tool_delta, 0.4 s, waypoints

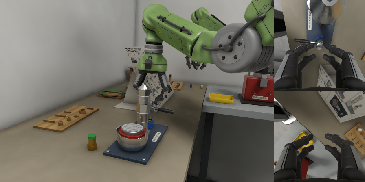R 318 117 1137, 0 100 0, -47 0 88, 31, tips 18 -23 146, 18 24 147, -18 24 147, -18 -24 147. L 54 184 691, 0 100 0, -96 0 28, 27, tips 18 21 147, 18 -22 147, -18 -18 145, -18 18 146. Base. Camera 287, 1 22 97, 100 -3 0

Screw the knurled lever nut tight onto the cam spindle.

R500499500500499500501t500500500i500500500m500500500r500500500 L506513500500500405499t500499500i500500500m500498501r500502500 B500500500
